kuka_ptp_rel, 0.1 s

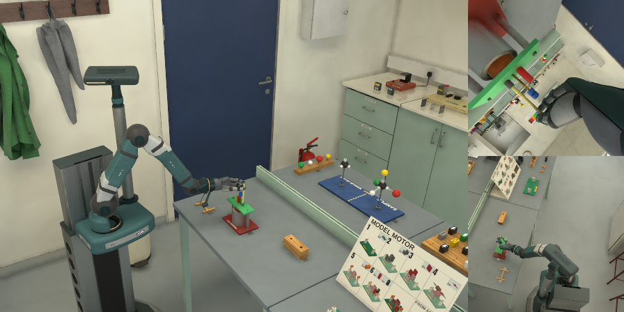R joints -68 23 125 -55 -91, 320 560 212, 85 52 -4, -52 85 -5, 3, tips 15 37 125, 21 56 124, 4 55 123. Torso joints 584. Base. Camera 1625 -631 1281, -67 58 -46, 65 76 1

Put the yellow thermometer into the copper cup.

GRIP(7.4)
SET_thumb({thumb_x -0.1, thumb_y -2.4, thumb_z 0.0})
SET_index({index_x 0.1, index_y 2.1, index_z 0.1})
SET_middle({middle_x -0.1, middle_y 2.1, middle_z 0.1})
